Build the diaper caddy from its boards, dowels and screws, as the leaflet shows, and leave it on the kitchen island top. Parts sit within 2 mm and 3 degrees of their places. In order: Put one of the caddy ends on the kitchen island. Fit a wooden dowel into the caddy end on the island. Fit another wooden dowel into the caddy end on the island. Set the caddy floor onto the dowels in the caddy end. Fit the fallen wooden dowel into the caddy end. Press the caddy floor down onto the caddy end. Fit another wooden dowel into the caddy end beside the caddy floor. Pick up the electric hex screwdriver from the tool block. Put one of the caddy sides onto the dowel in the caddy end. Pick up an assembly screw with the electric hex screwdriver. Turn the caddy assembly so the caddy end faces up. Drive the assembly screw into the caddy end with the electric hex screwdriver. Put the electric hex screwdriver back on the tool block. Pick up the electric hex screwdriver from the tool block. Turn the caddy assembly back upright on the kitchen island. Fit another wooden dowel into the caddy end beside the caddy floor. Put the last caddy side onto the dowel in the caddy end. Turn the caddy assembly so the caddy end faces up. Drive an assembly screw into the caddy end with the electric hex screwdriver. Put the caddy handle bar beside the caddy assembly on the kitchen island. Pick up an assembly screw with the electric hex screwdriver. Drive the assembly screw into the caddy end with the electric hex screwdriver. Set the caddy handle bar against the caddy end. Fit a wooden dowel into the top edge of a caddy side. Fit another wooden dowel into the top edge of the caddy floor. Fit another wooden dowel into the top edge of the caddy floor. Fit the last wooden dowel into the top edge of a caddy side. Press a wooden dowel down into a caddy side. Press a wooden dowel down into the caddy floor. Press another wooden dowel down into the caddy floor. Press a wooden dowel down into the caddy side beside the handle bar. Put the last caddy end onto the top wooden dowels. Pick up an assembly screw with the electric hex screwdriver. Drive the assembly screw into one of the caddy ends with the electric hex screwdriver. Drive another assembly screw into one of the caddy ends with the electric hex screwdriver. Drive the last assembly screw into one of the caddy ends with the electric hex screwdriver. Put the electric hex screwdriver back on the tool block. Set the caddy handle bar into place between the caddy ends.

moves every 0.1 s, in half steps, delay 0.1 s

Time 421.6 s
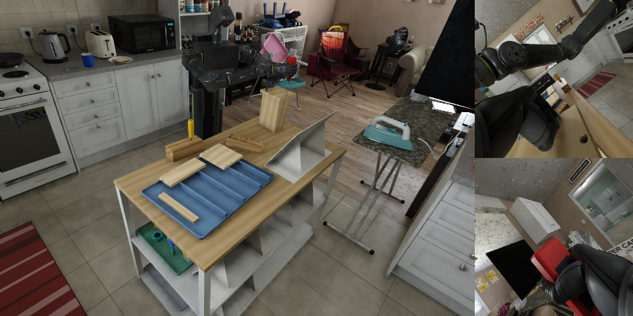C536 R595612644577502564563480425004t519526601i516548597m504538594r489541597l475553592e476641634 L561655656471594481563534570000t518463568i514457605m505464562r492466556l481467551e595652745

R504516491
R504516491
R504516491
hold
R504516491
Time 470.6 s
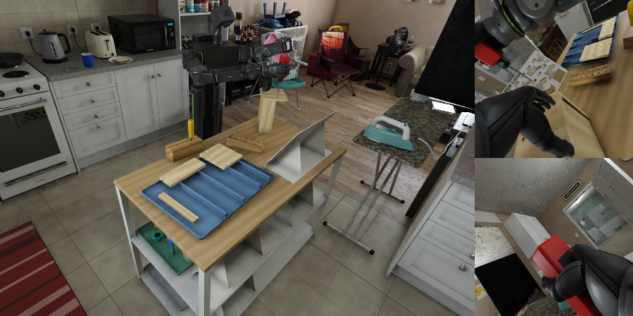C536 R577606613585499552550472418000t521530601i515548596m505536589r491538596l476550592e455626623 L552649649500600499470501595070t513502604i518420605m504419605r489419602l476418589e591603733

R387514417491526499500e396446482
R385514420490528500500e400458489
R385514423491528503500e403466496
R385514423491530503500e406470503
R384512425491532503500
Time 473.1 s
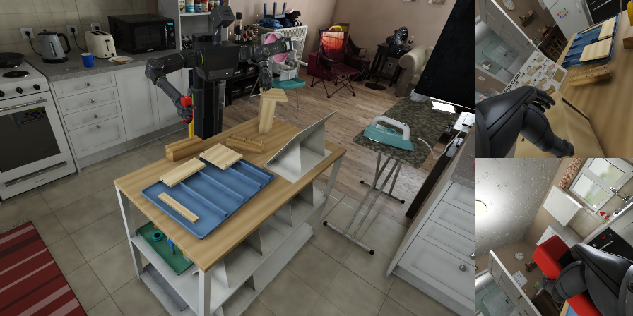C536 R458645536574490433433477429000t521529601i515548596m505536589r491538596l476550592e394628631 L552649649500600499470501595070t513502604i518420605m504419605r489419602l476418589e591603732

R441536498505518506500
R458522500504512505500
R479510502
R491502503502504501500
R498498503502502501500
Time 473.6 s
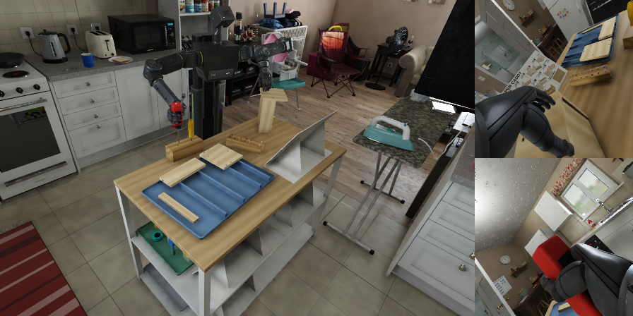C536 R449651536568494427428477435000t521529601i515548596m505536589r491538596l476550592e392630632 L552649649500600499470501595070t513502604i518420605m504419605r489419602l476418589e592603732

hold
hold
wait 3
R504494505
hold
hold
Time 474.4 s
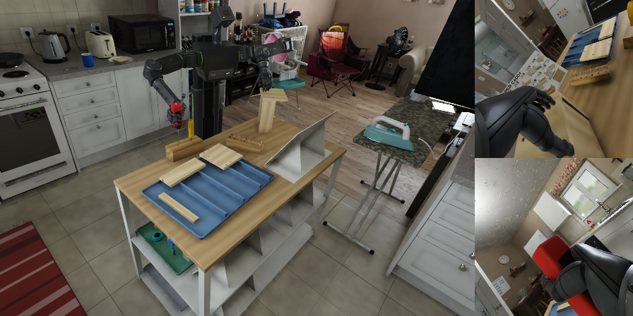C536 R449651536568494427428477435000t521529601i515548596m505536589r491538596l476550592e392630632 L552649649500600499470501595070t513502604i518420605m504419605r489419602l476418589e591603732

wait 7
R497500508
R492504512
R488508514
R488508514501500498500
R492504512
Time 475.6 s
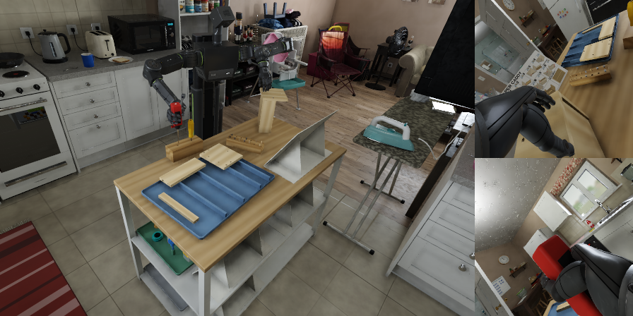C536 R448652537568494427428477435000t521529601i515548596m505536589r491538596l476550592e390630633 L552649649500600499470501595070t513502604i518420605m504419605r489419602l476418589e591603732

hold
hold
hold
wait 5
R501504503499500502500
R501510503
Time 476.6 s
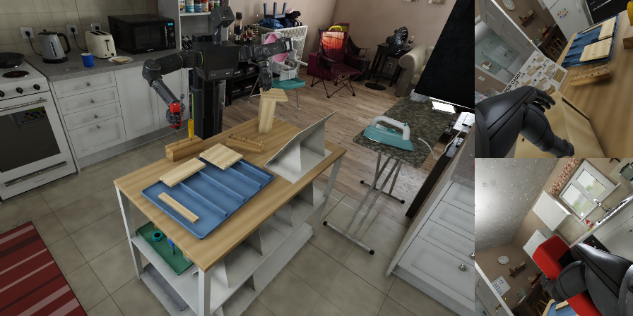C536 R447653538568494427428478435000t521529601i515548596m505536589r491538596l476550592e390631634 L552649649500600499470501595070t513502604i518420605m504419605r489419602l476418589e591603732

R502514504
R501514506
R501514506
R499512504
R501508503
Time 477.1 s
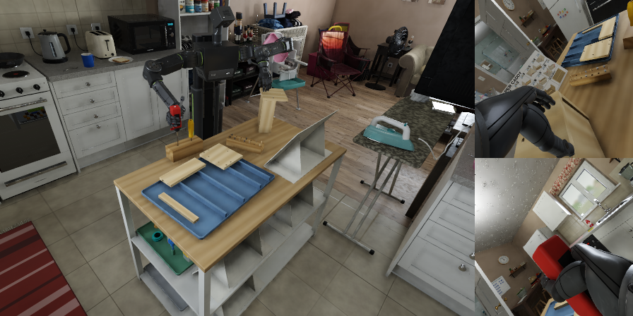C536 R447657538568494427428477435000t521529601i515548596m505536589r491538596l476550592e391632633 L552649649500600499470501595070t513502604i518420605m504419605r489419602l476418589e591603732

hold
hold
hold
R501506503
R501520503
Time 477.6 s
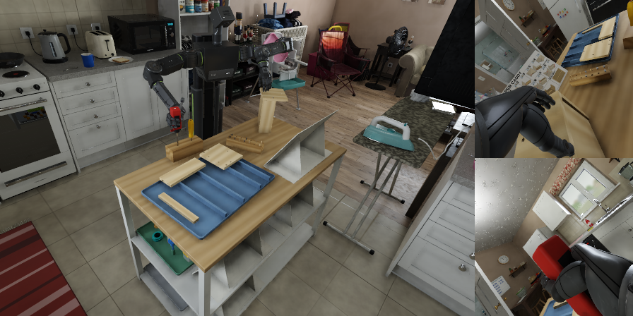C536 R447658538568494427428477435000t521529601i515548596m505536589r491538596l476550592e392632633 L552649649500600499470501595070t513502604i518420605m504419605r489419602l476418589e591603732

R501534503
R502542504
R502544504
R501542506
R499534504
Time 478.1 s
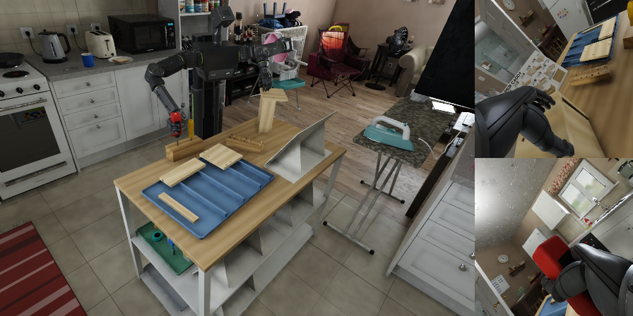C536 R447667538568494427428477435000t521529601i515548596m505536589r491538596l476550592e395636631 L552649649500600499470501595070t513502604i518420605m504419605r489419602l476418589e591603732

R501524503
R501514503
R501510503
hold
hold
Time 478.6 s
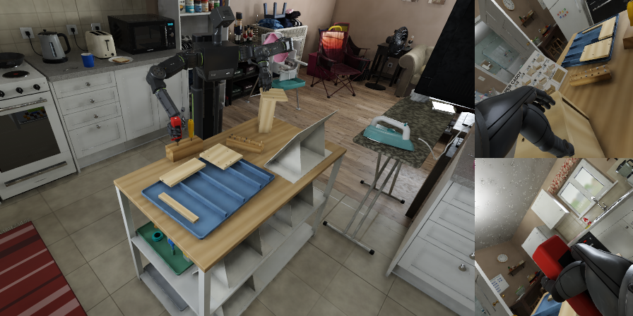C536 R447672538568494427428477435000t521529601i515548596m505536589r491538596l476550592e397638630 L552649649500600499470501595070t513502604i518420605m504419605r489419602l476418589e591603732

hold
hold
hold
R501498503
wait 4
Rt496518494i502488495m502495495r500495497l502496499
Rt498506499i501496499m501498498r500498499l501498500
Rt500499500i499500500m501500500r499500500l500501500
Rt500499500i499500500m500501500r499501500l500501500
Rt499500500i499500500r500501500l500501500
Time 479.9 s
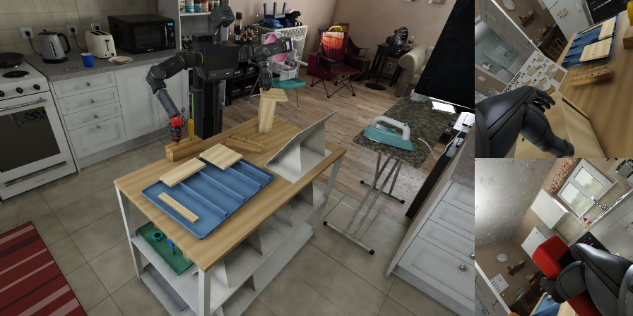C536 R447672538568494427428477435006t522526601i515551597m504538590r490540597l475552592e397638630 L552649649500600499470501595070t513502604i518420605m504419605r489419602l476418589e591603732

Rt499500500i500501500m500501499r501502500l500501500
Rt496492502i500508504m497511506r501511502l502508499
R501498503t492482503i501518506m497526512r500526504l502517499
Rt489473502i502532506m499534513r500531504l502526497
Rt490469499i505535500m499529508r500527503l500521498
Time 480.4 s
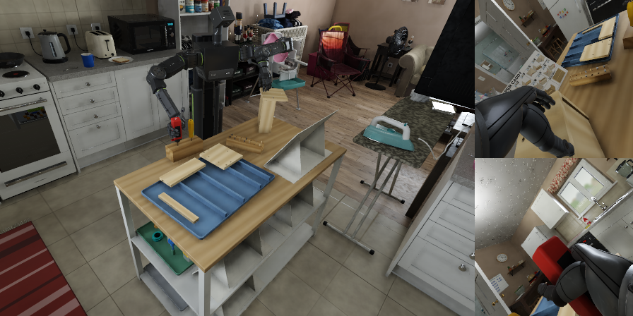C536 R447672538568494427428477435042t516510604i515570604m501560601r490563601l477569592e397638630 L552649649500600499470501595070t513502604i518420605m504419605r489419602l476418589e591603732

Ri503518501m501518503r500513501l501512498
Rt496486497i502502500m501511501r499509500
Ri500493502r499506500l500502499
Rt502504501i500493501
Rt503509503
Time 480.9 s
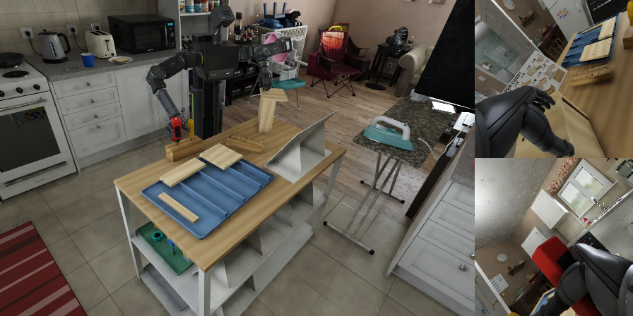C536 R447672538568494427428477435080t509488602i518584605m503581605r489581603l477582589e397638630 L552649649500600499470501595070t513502604i518420605m504419605r489419602l476418589e591603732

Rt504509502
Rt502506501
hold
hold
R500496507500494500500
R498496510503488499500
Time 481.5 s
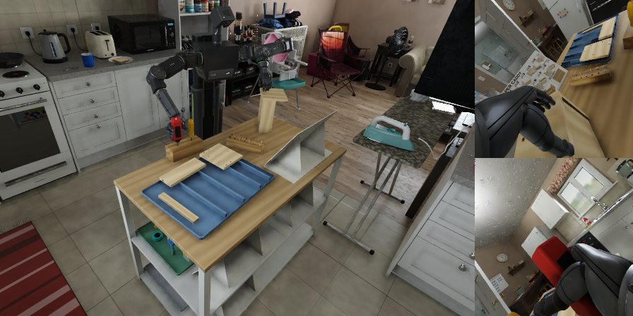C536 R447672538568494427428477434071t512497604i518582605m503581605r489582603l476582589e397638630 L552649649500600499470501595070t513502604i518420605m504419605r489419602l476418589e591603732

R496494512508476498500
R495494514512468496500
R496496512515460496500
R499498509515456496500
R501498506515456496500
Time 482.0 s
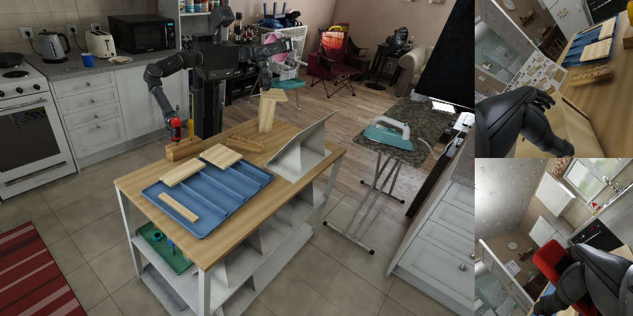C536 R447671540583498445445485418071t512497604i518582605m503581605r489582603l476582589e391636634 L552649649500600499470501595070t513502604i518420605m504419605r489419602l476418589e591603732

R503498507515456496500
R501498506515456496500
R501500506517458497500
R501500506516464499500
R501500506513472499500
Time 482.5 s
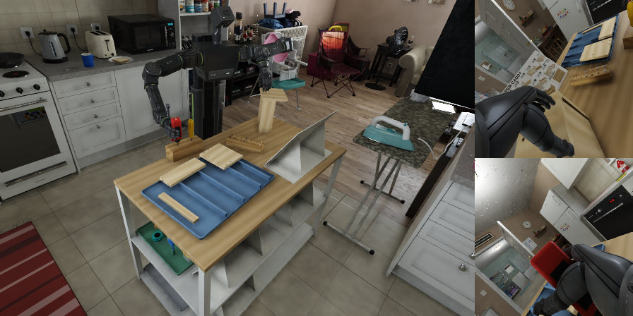C536 R448672542596499473473497404071t512497604i518582605m503581605r489582603l476582589e390635634 L552649649500600499470501595070t513502604i518420605m504419605r489419602l476418589e591603732

R499498504508482498500
hold
R502498504
hold
hold
hold
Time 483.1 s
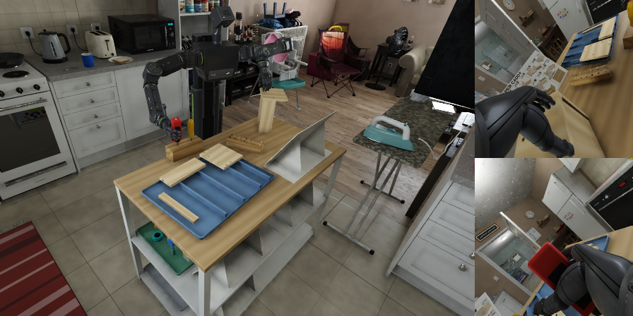C536 R448672542598500481481500402071t512497604i518582605m503581605r489582603l476582589e391634633 L552649649500600499470501595070t513502604i518420605m504419605r489419602l476418589e591603732

Rt500505500i500496500m500496500r500498500
Rt500507500i500494500m500494500r500496500l500499501
Rt500507500i500494500
Rt500507500i500494500m500494500r500496500l500498501
Rt500507500i500494500m500495500r500496500l500502499
Rt500506500i500494500m500495500r500496500
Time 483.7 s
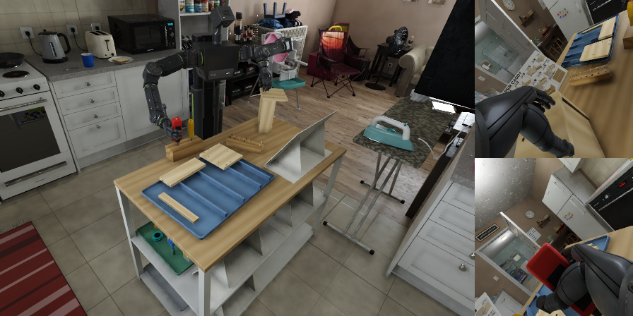C536 R448672542598500481481500402053t513507604i518573605m503573605r489577602l477581589e391634633 L552649649500600499470501595070t513502604i518420605m504419605r489419602l476418589e591603732

Rt500505500i500494500m500495500r500496500
Rt500505500i500494500m500495500r500496500
Ri500495500m500495500r500496500
Rt500499500i500495500m500496500r500495500
Ri500495500m500495500r500495500
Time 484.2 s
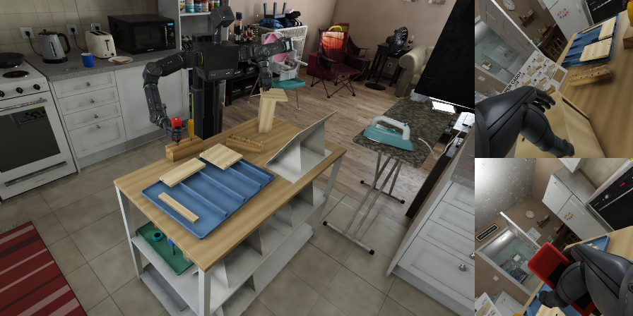C536 R448672542598500481481500402041t513512604i518565605m503566605r489571602l477583588e391634633 L552649649500600499470501595070t513502604i518420605m504419605r489419602l476418589e591603732

Ri500501500m500496500r500495500
Ri500502500m500496500r500495500
Rm500496500r500495500
Rm500496500r500494500
Rm500496500r500494500
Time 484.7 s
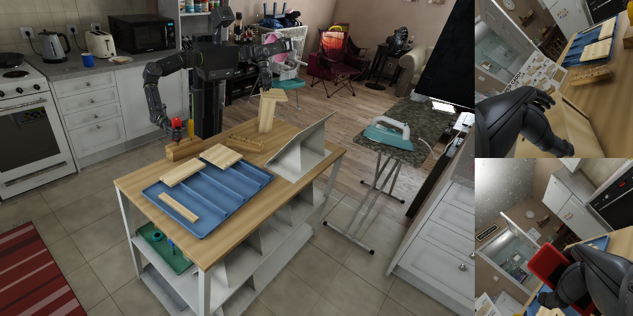C536 R448672542598500481481500402040t513510604i518565605m503560605r489563603l477583588e391634633 L552649649500600499470501595070t513502604i518420605m504419605r489419602l476418589e591603732

Rm500496500r500494500
Rm500496500r500494500
Rm500496500r500494500
Rm500496500r500494500
Rm500496500r500494500
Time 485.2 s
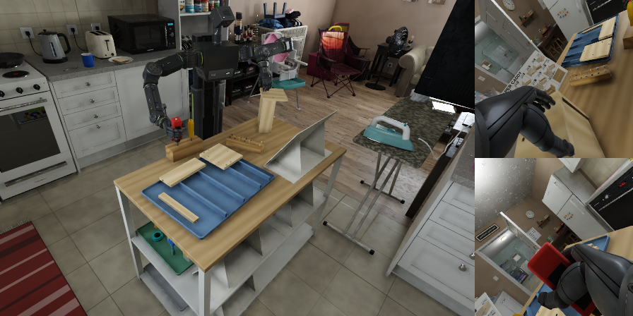C536 R448672542598500481481500402037t513510604i518565605m503554605r490554603l476583588e391634633 L552649649500600499470501595070t513502604i518420605m504419605r489419602l476418589e591603732

Rm500496500r500499500
Rm500496500
Rm500496500
Rm500496500
Rm500496500
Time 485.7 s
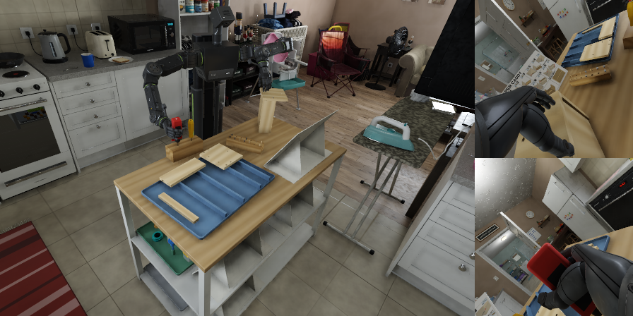C536 R448672542598500481481500402035t513509604i518565605m503548605r490553603l476583588e391634633 L552649649500600499470501595070t513502604i518420605m504419605r489419602l476418589e591603732

Rt500511500i500495500m500499500r500498499l500499500
Rt502531493i499486497m501495497r500496498l500498501
Rt505546483i499477494m501491494r500494498l500497501
Rt505544480i499478493m501487493r501494498l500496502
Rt504538483i500483495r501494498
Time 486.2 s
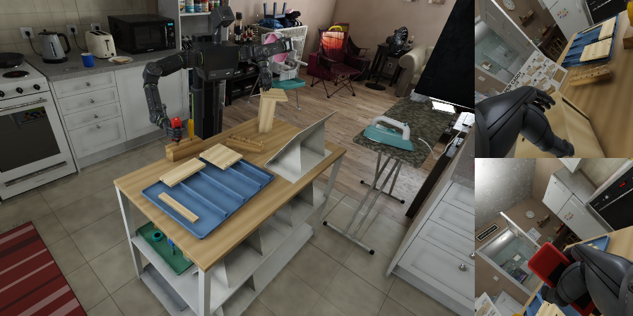C536 R448672542598500481481500402017t514521602i517556603m503546603r489551601l476580590e391634633 L552649649500600499470501595070t513502604i518420605m504419605r489419602l476418589e591603732

Rt503536484i500485496r501493498l501492503
Ri500487497m501489495l501498501
R501496503500500500500r500495499l501498501
hold
hold
Rt497519497i501491501m500490492r501490496l500497501
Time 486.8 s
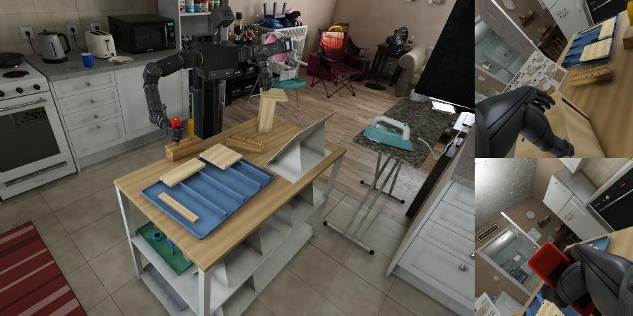C536 R448672542598500481481500402017t515520602i517555602m504545602r490549601l477578591e391634633 L552649649500600499470501595070t513502604i518420605m504419605r489419602l476418589e592603732

R501496506t495508502i500485495m501486489r502483490l498497501
Rm500487490r502485491
Rt497515500i499486495m498489492r501490494l498500500
Rt500519500i500493499m500489492r502490494l499499500
Rt502519501m500488491
